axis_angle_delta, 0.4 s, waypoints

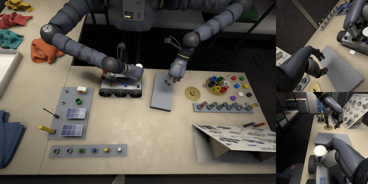R 404 39 103, -56 21 -81, 35 94 0, 3, tips 15 34 124, 16 58 125, 7 45 63, -11 43 56, -22 42 51. L 479 210 134, 0 -1 -100, -91 42 0, 32, tips 15 -23 124, 24 -70 125, 6 -70 125, -10 -40 66, -21 -39 60. Base. Camera 883 -7 744, -46 6 -89, 1 100 6

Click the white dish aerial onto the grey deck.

right position: -0.1 -0.1 -1.0; rotation: 0.61 0.79 0.03 0.8; gripper: 0.0; thumb: 0.1 1.4 -0.4; index: 0.2 -1.4 -0.5; middle: 0.0 0.0 0.0; ring: 0.0 0.0 0.0; little: 0.0 0.0 0.0
left position: 0.0 -0.1 0.0; rotation: 0.48 0.45 -0.75 0.5; gripper: 3.2; thumb: 0.0 0.0 0.0; index: 0.0 0.0 0.0; middle: 0.0 0.1 0.0; ring: 0.0 0.0 0.0; little: 0.0 0.0 0.0
